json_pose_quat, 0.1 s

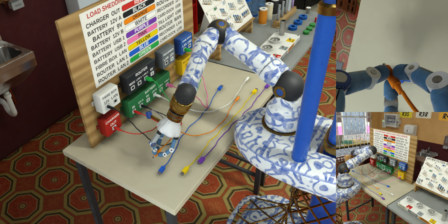R 384 386 78, 24 44 -86, -22 -84 -49, 7, tips 0 -12 144, 10 4 146, -11 5 145. Base. Camera -273 1089 975, 52 -61 -60, -80 -60 -8
{"arm": {"position": [0.384, 0.386, 0.078], "rotation": [0.244, -0.955, 0.138, -0.093], "gripper": 0.007, "thumb": [0.000, -0.012, 0.144], "index": [0.010, 0.004, 0.146], "middle": [-0.011, 0.005, 0.145]}, "base": [0.000, 0.000, 0.000]}

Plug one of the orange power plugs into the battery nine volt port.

{"arm": {"position": [0.414, 0.345, 0.091], "rotation": [0.257, -0.926, 0.218, -0.169], "gripper": 0.000, "thumb": [0.000, -0.002, 0.138], "index": [-0.013, -0.005, 0.130], "middle": [0.012, -0.004, 0.131]}}
